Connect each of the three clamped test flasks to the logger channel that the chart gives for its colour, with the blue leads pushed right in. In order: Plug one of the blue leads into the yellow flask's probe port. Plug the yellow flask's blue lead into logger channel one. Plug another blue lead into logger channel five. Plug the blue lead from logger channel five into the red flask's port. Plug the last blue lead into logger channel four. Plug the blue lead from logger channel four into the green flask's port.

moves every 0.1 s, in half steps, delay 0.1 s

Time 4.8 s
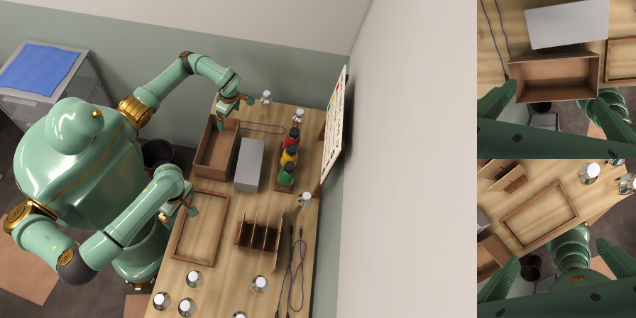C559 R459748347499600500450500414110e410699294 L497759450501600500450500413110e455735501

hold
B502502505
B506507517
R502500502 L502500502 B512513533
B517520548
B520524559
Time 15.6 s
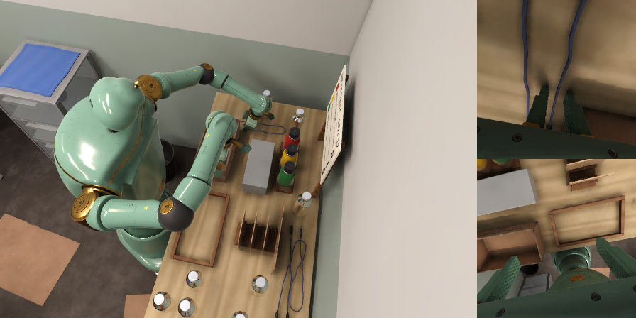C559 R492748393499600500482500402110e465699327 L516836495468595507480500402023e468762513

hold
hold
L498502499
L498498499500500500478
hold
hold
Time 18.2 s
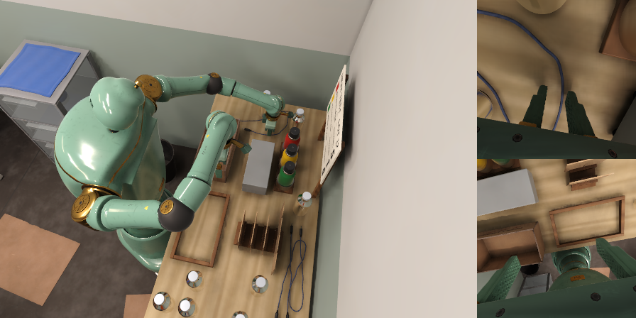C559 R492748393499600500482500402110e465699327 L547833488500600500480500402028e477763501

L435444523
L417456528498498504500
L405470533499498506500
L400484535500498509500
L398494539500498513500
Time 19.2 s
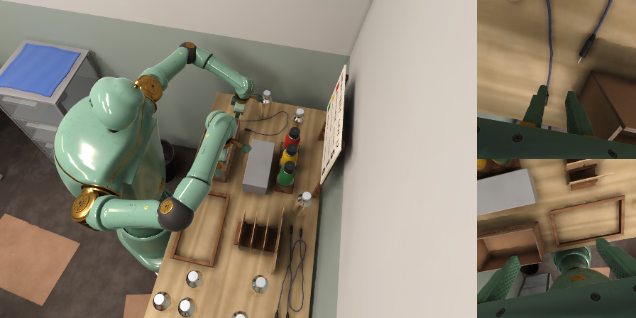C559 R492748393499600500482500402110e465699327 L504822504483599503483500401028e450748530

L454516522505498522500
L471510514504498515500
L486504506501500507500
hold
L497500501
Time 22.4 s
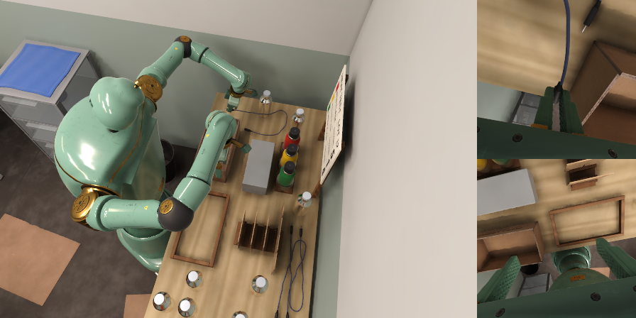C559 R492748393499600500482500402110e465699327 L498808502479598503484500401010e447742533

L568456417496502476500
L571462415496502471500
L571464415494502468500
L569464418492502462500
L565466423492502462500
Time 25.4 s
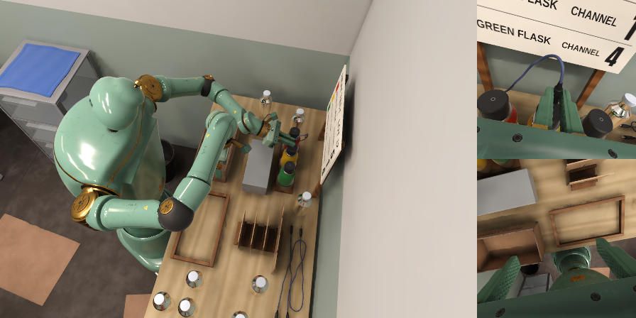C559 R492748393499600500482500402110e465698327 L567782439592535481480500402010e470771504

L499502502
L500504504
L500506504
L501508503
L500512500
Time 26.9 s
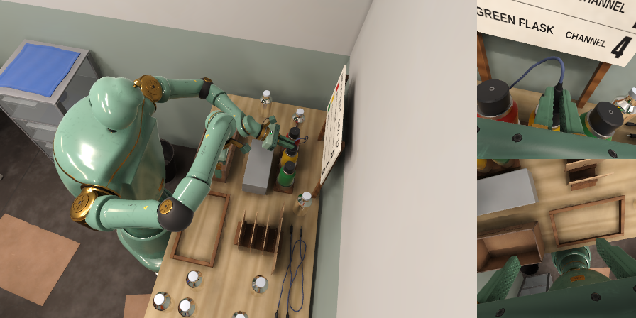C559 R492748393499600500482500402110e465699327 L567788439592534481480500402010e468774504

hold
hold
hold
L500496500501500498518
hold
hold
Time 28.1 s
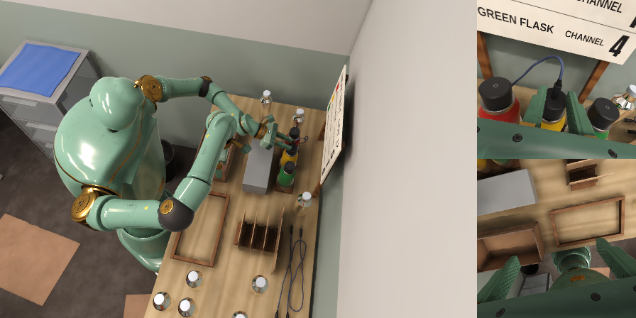C559 R492748393499600500482500402110e465698327 L563787440592535481479500402028e466773506

L441500524505528509500e464444569
L454504522505534512500
L466510519507536512500
L473510518507538512500
L477510520507538512500
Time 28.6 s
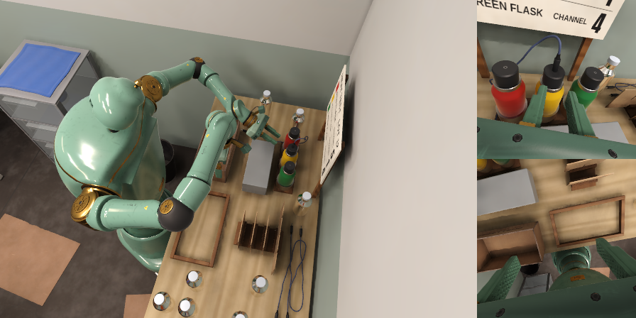C559 R492748393499600500482500402110e465699327 L550787445581543460456501410028e458759522

L478508522508538511500
L480510522509538509500
L482510522509536509500
L482508522509536509500
L480508522512538508500
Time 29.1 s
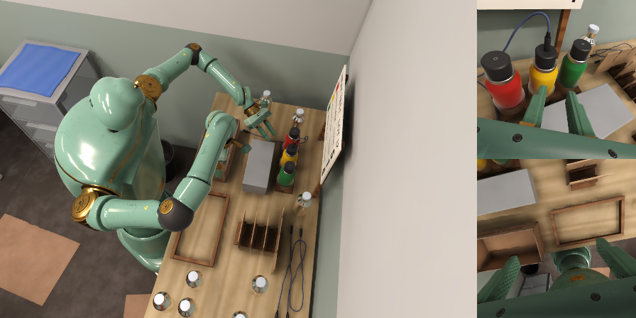C559 R492748393499600500482500402110e465699327 L544790451559554441428502430028e456746528

L481508520513538506500
L481508520511538505500
L480508522511538505500
L480508523512538504500
L480508522513536502500
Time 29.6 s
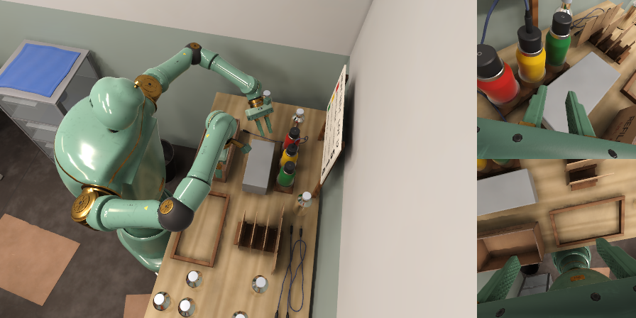C559 R492748393499600500482500402110e465699327 L539793457533564431409503459028e457746527

L480510522513536502500
L481510524515536501500
L484512523513536500500
L484512523514536498500
L484512523514538498500
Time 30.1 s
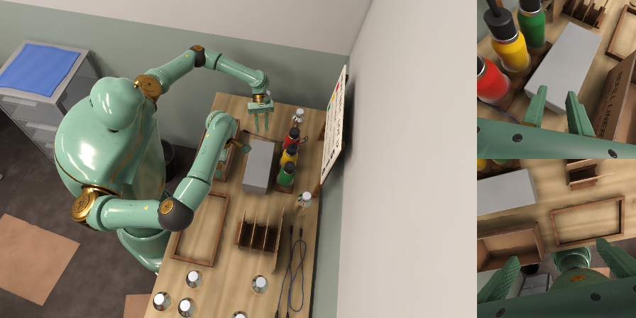C559 R492748393499600500482500402110e465699327 L534795463509573432400505492028e461747524

L484512523513536497500
L484514523513536495500
L483514525513536495500
L484514523513536495500
L487514522512536493500
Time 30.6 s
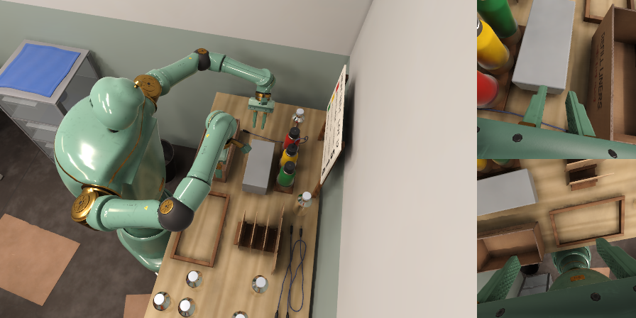C559 R492748393499600500482500402110e465699327 L530799469490580441404507527028e466748520

L487516522511536492500
L487516522511536492500e511496492
L487516522511536492500
L489514522509536491500
L489516522507536490500
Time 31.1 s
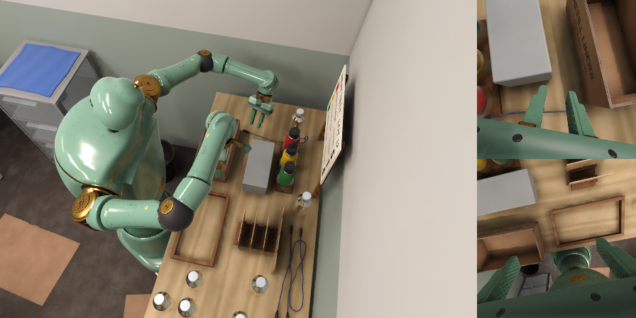C559 R492748393499600500482500402110e465699327 L526803475478587456419509558028e469748518

L489518522508536488500
L490518520508536488500
L491518518506536487500
L491518518504536487500
L491518518504536488500
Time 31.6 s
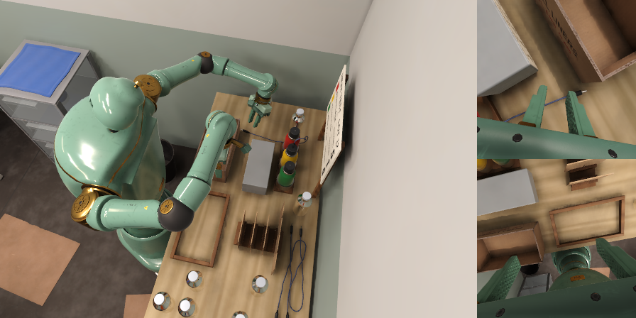C559 R492748393499600500482500402110e465699327 L524808481475592470444512582028e469749517

L491520518504536488500
L494520517502536487500
L494520517502536487500
L495520515500536487500
L493520514500536487500
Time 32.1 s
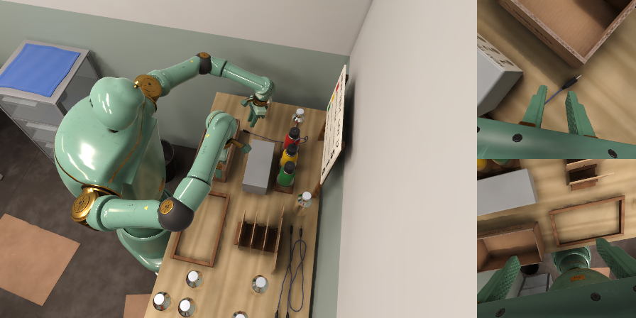C559 R492748393499600500482500402110e465699327 L522814486477595481476514596028e467752519

L493520514498536486500
L494522513498536486500
L496524512495536487500
L496524512495536488500
L495520511496532489500
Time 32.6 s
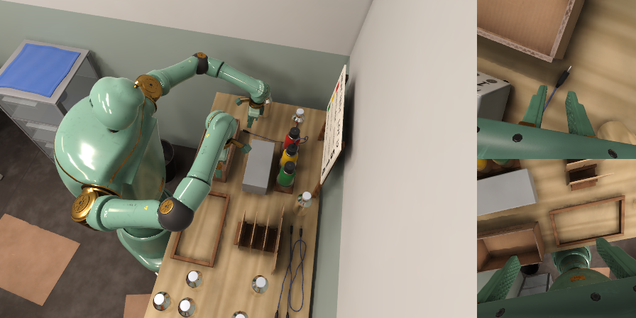C559 R492748393499600500482500402110e465699327 L521820489484598486512516598028e463754521

L496518509496528489500
L496512507495522491500
L496508503497514496500
L499504502499508497500
Le499494502
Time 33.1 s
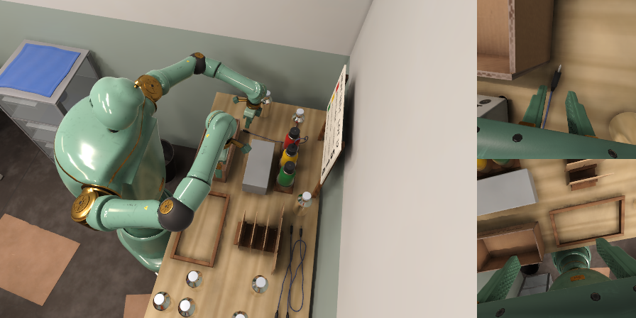C559 R492748393499600500482500402110e465699327 L520824492488598486535517592028e460755522

hold
hold
L495510497499496502494
L492522494501494503500
L490532493501494503500
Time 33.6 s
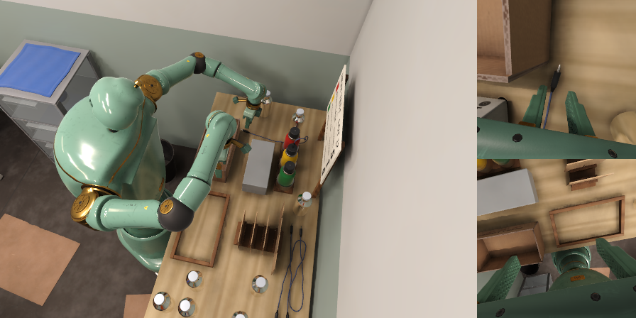C559 R492748393499600500482500402110e465699327 L520826492488598486536518592028e460755522

L490536493
L495532493500496500500
L496524494
L497514496
L498508499
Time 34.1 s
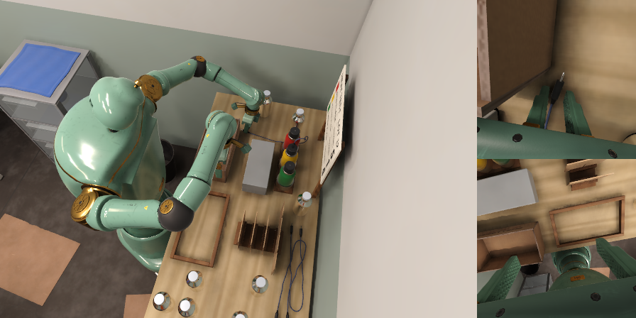C559 R492748393499600500482500402110e465699327 L518834490487598486532518593022e460759521

L500504500
L501504498
L499504497
L498504499
L498504499
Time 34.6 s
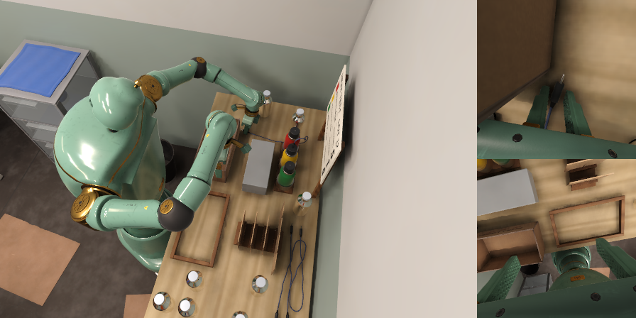C559 R492748393499600500482500402110e465698327 L518836490488598486532517593023e460759520

hold
hold
L498500499
L498498499499502502500
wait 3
L500498500500500500478
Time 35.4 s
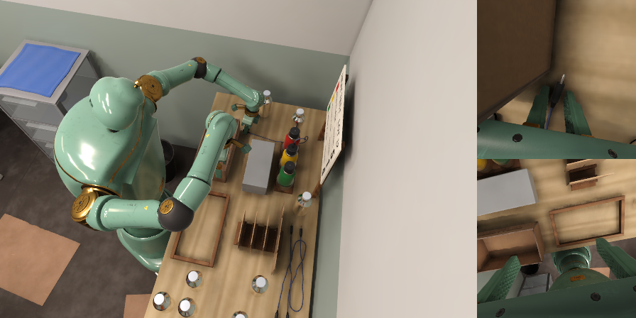C559 R492748393499600500482500402110e465699327 L518836490487598486532518593022e461760520

hold
hold
hold
L502488501
L506472501501498498500
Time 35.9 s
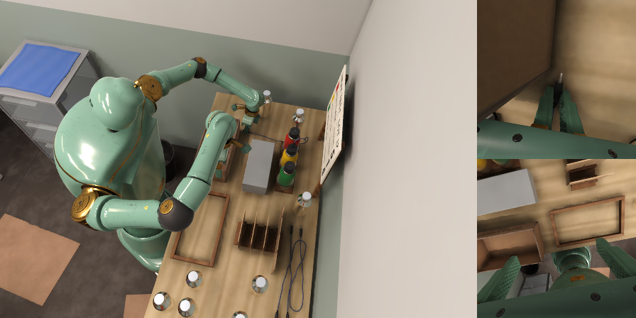C559 R492748393499600500482500402110e465699327 L518835490487598486532518593011e461760520

L513450500501494498500
L521430499500488500500
L521430497502478501500
L515446492502468501500
L510464489502464501500
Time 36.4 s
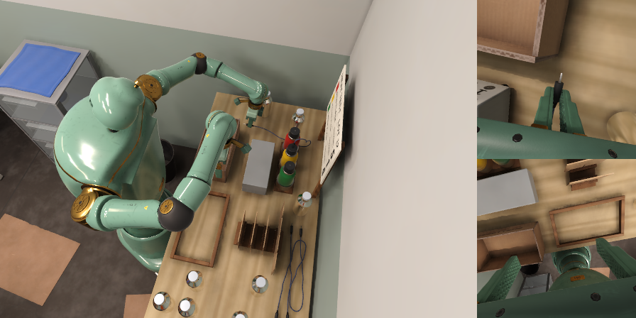C559 R492748393499600500482500402110e465698327 L523821489490598485520517596011e462754522

L505474489502462501500
L504480488503462499500
L504484488504460500500
L504486488502462501500
L502488487502462501500
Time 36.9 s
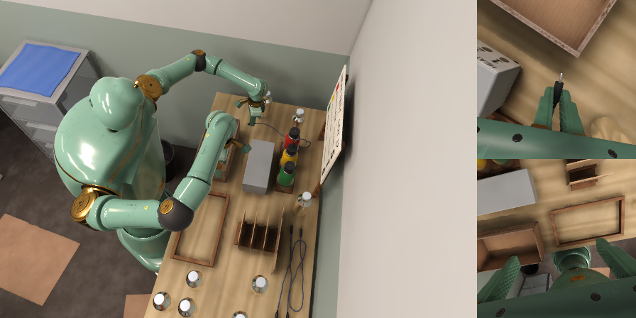C559 R492748393499600500482500402110e465699327 L524815486495599485485514598011e461752523

L502490487502462501500
L502492487502462501500
L500492487502462501500
L499492488504462502500
L499492488504462502500
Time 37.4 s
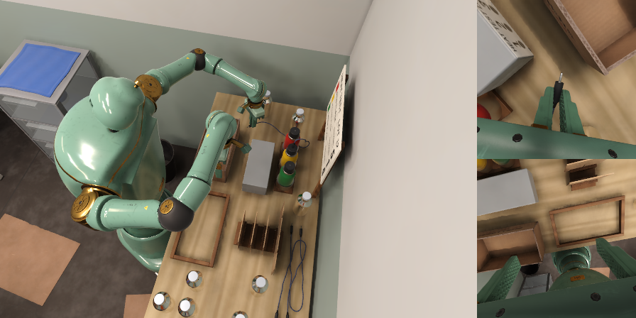C559 R492748393499600500482500402110e465699327 L525812483500599485451513586011e461750523

L499494488502462501500
L499494488502462501500
L499494488502462501500
L499496488501462503500e505490498
L499496488501462503500
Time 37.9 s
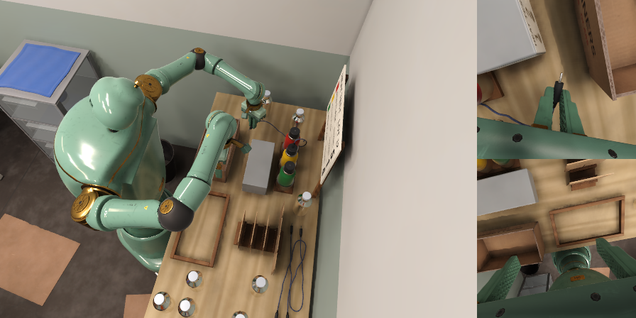C559 R492748393499600500482500402110e465699327 L525811480503599488424510564011e461749523

L499494488502462501500
L497496487502462501500
L497496487501462503500
L497496487501462503500
L497496487501462503500
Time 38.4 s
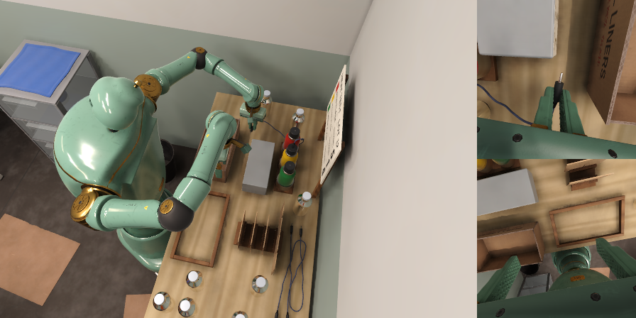C559 R492748393499600500482500402110e465698327 L525810477505599490406508533011e463748523

L497496487501462503500
L495498487501462503500
L495498487501462503500
L495498487501460503500
L497498487501460503500
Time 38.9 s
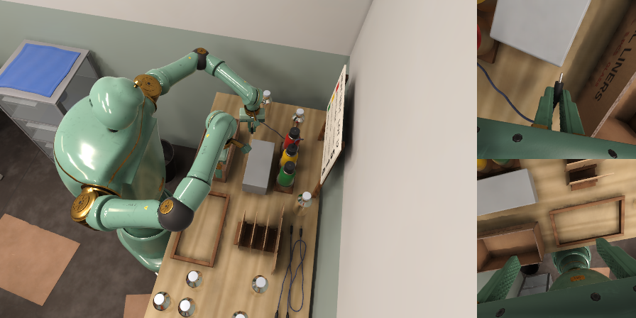C559 R492748393499600500482500402110e465698327 L524810473506600493400506498011e464748522

L497498487499462502500
L495498487499462502500
L495498487499462502500
L495498487501462503500
L494498486501462503500
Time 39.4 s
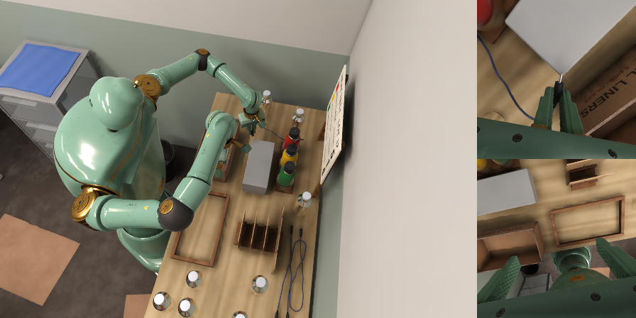C559 R492748393499600500482500402110e465698327 L524810470507600495407504462011e466748520

L494498486499462502500
L494500486499462502500
L494500486499462502500
L494500486499460502500
L494500486499462502500
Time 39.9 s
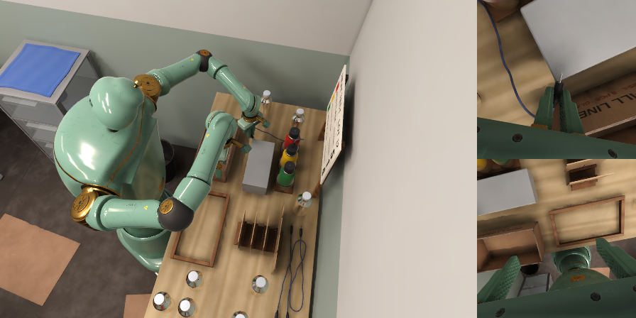C559 R492748393499600500482500402110e465698327 L522810466507600496427502432011e468748519

L494502486500462500500
L494502486500462500500
L492502485497462501500
L492502485497462501500
L492502485500464500500
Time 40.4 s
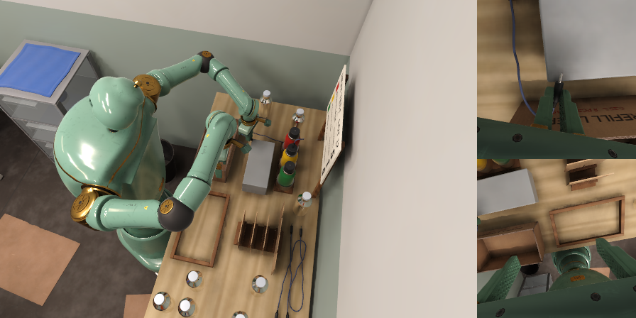C559 R492748393499600500482500402110e465698327 L521811462507600497455501411011e469748517

L492502485500466500500
L492502489500472500500
L495500493499480502500
L497500496500488500500
hold
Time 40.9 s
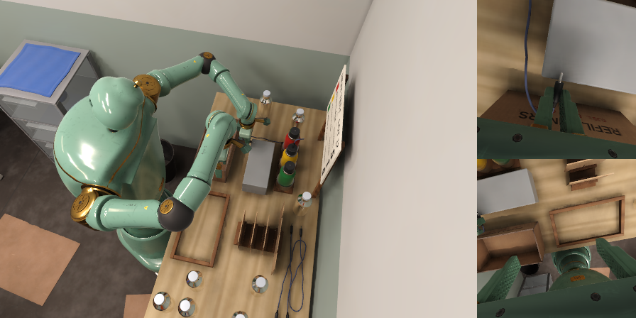C559 R492748393499600500482500402110e465698327 L519811459507600499478500402011e471748516

hold
hold
L490498506497512501500
L481498511497526501500
L478500513499532502500
L482504513499532502500
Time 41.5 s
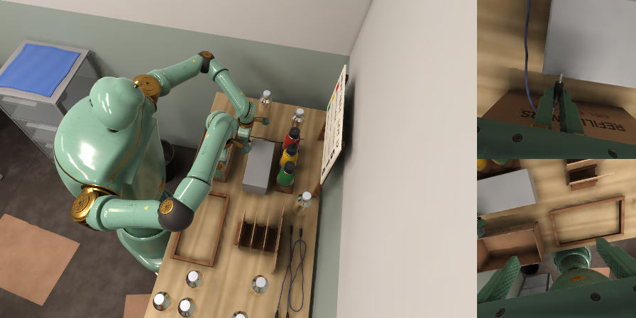C559 R492748393499600500482500402110e465698327 L517811460507600498472500404011e469748518

L491516509500526500500
L497532505500516500500
L499542502500504500500
L499544497500494500500
L496542494500480500500
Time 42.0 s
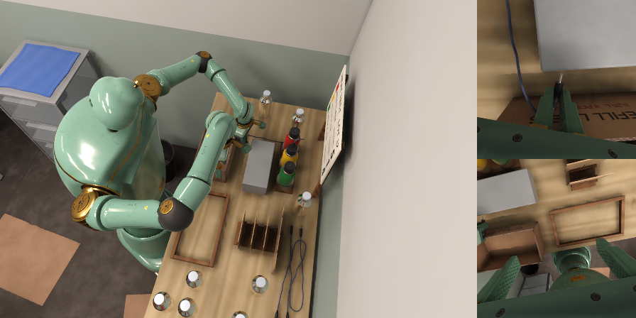C559 R492748393499600500482500402110e465698327 L515817462505600496454499411011e467750519

L495536491500470500500
L495530491501468498500
L495524491501470498500
L498514495500480500500
L499506497500490500500
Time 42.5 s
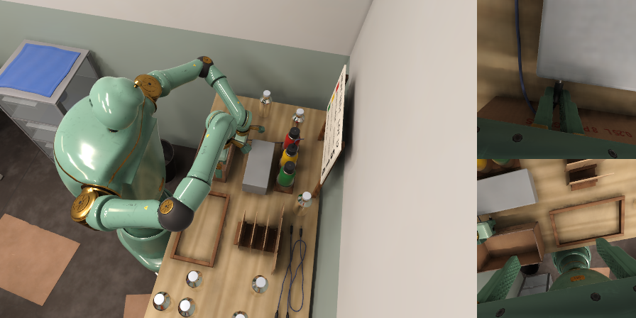C559 R492748393499600500482500402110e465698327 L515827460507600498477500403011e468755516

hold
hold
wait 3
L502500501
L504500500
L508500497
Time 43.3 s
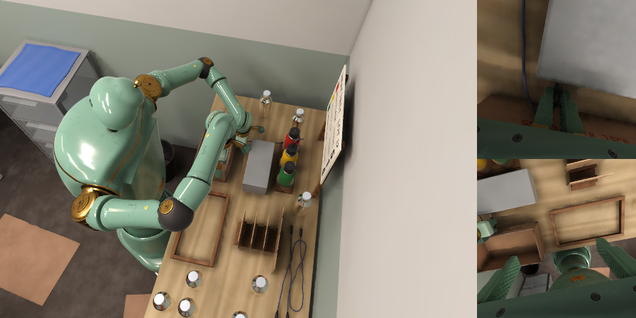C559 R492748393499600500482500402110e465698327 L515828460507600499481500402011e468755516

L510498498
L513498497
L517498497
L519500498e511496492
L519500498
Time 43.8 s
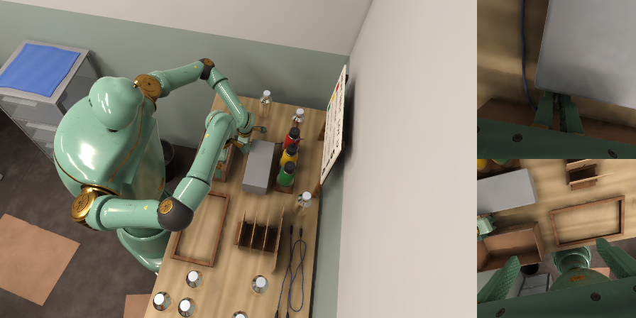C559 R492748393499600500482500402110e465698327 L517828459506600498481500402011e470756514

L516500499
hold
hold
hold
L502500501
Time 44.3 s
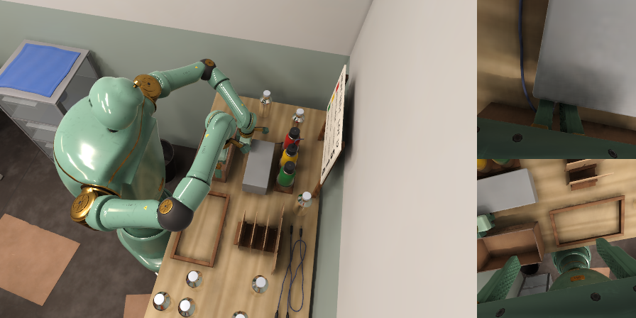C559 R492748393499600500482500402110e465698327 L519828459506600498481499402011e471755513

L495500502
hold
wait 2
L498498499500500500500
hold
L497498501
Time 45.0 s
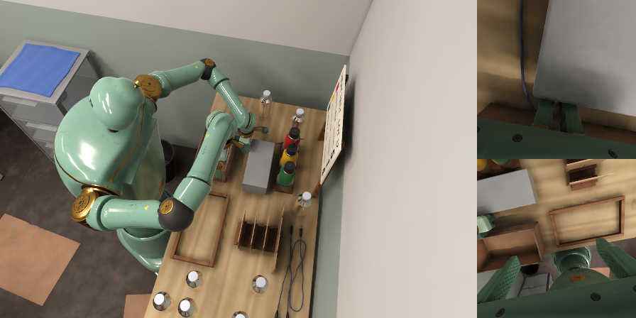C559 R492748393499600500482500402110e465698327 L519828459507600498481500402011e470755514

hold
R498498499500500500460 L497498501500500500514
R497498501500500500460
R497500501500500500460
R500500500500500500460
R500500500500500500469
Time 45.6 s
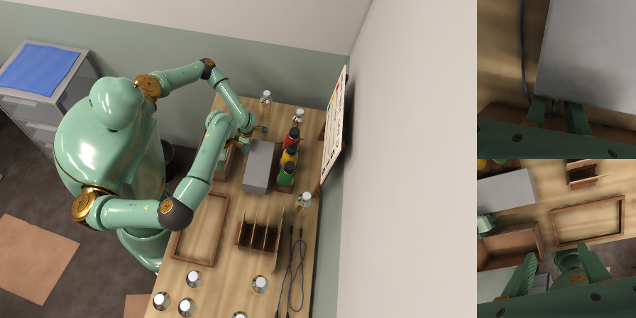C559 R492748393499600500482500402045e465698327 L519828459507600498481500402025e470755514

hold
L497494501
R498498499 L495482502
L494464504
L496444503
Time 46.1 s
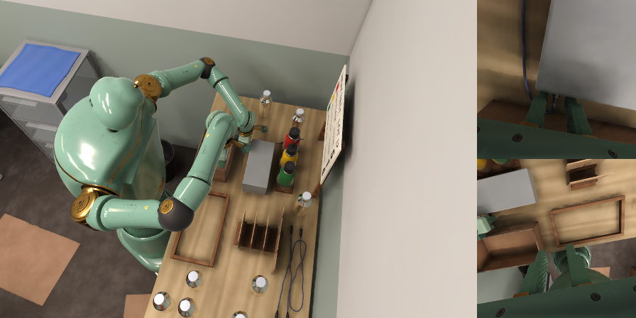C559 R492748393499600500482500402028e465698327 L518825459507600498481499402025e470754515

L496428503501500498503
L497412501499500493500
L499406502497500487500
L501404503496500480500
L501408503495502475500
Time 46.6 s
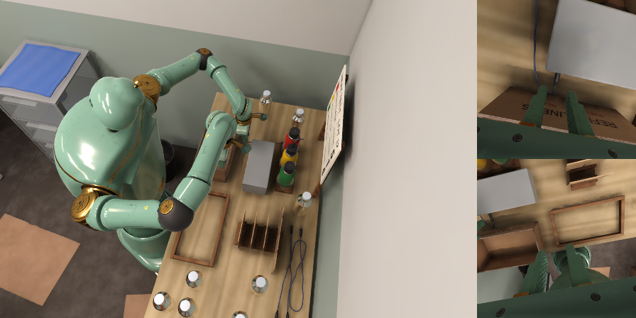C559 R492748393499600500482500402028e465698327 L518804460515599497481500402028e468746519

L501418503495502475500
L501432503496500480500
L502452501497500487500
L502472501497500492500
L500488500
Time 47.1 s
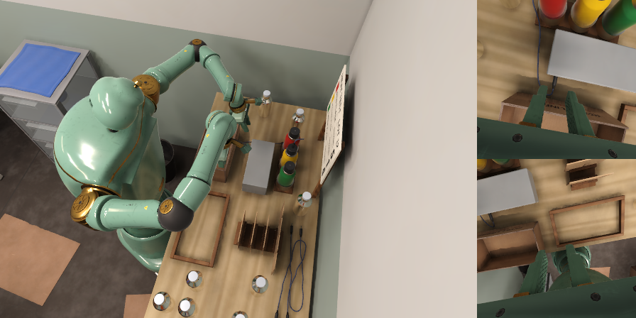C559 R492748393499600500482500402028e465698327 L518786460532594493480500402028e462739525

hold
hold
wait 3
L501498498
hold
hold
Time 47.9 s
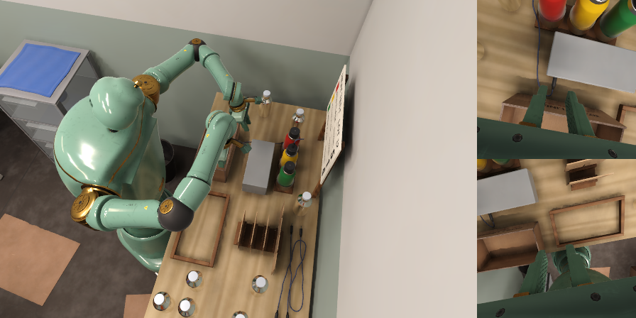C559 R492748393499600500482500402028e465698327 L518785460533594493480499402028e461739525

L498500499
hold
B500500501
B501499509
B502497522
B502495535
B502494546
B503493556
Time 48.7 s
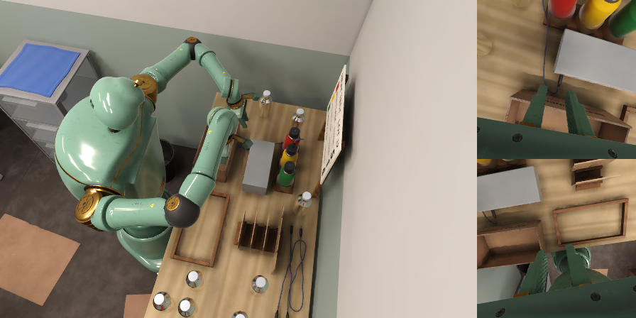C559 R493748398499600500488500401028e470698330 L515786467533594495486499401028e454739528

B504492565
R500500500 B505491572
B505491576
B505491576
B504490576
